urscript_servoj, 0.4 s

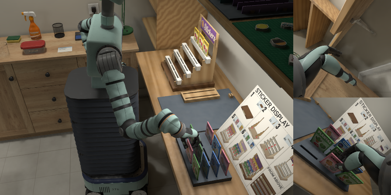R joints 18 34 56 103 98 -136 16, 380 -555 960, 8 2 -100, 99 13 8, 14, tips 13 26 105, 17 52 105, 3 53 106. L joints -45 51 -49 112 -57 -99 169, 65 375 729, 47 33 -82, -67 -47 -57, 81, tips 13 10 103, 18 -89 104, 3 -90 105. Torso joints 252. Base. Camera 170 -1352 1844, 3 79 -62, 100 -5 -1
servoj([0.3198, 0.5915, 0.9697, 1.8016, 1.7181, -2.3692, 0.2767]) # right
rq_move(211) # right
set_thumb([0.013, 0.026, 0.105]) # right
set_index([0.017, 0.052, 0.105]) # right
set_middle([0.003, 0.053, 0.106]) # right
servoj([-0.7881, 0.8897, -0.8473, 1.9495, -0.9896, -1.7347, 2.9449]) # left
rq_move(0) # left
set_thumb([0.013, 0.010, 0.103]) # left
set_index([0.018, -0.089, 0.104]) # left
set_middle([0.003, -0.090, 0.105]) # left
set_torso([0.252])
set_base([0.000, 0.000, 0.0000])

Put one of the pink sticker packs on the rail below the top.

servoj([0.3326, 0.5686, 0.9809, 1.7968, 1.6945, -2.3761, 0.2534]) # right
rq_move(223) # right
set_thumb([0.013, 0.030, 0.105]) # right
set_index([0.018, 0.051, 0.105]) # right
set_middle([0.003, 0.050, 0.106]) # right
servoj([-0.7873, 0.8890, -0.8476, 1.9480, -0.9895, -1.7343, 2.9451]) # left
